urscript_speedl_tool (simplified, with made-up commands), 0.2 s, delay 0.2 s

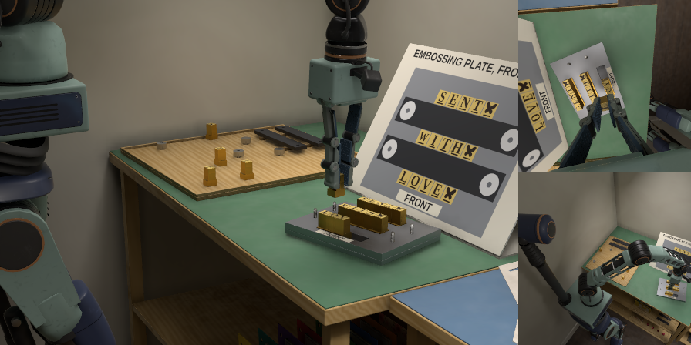R 120 387 1302, -4 100 3, -79 -1 -62, 15. Base. Camera 498, 0 28 96, 100 2 0

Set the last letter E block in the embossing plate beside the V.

speedl(in_tool([0.053, 0.010, 0.094, 0.01, -0.02, -0.11]), a=5)
rq_move(255)
set_base([0.000, 0.000, 0.00])
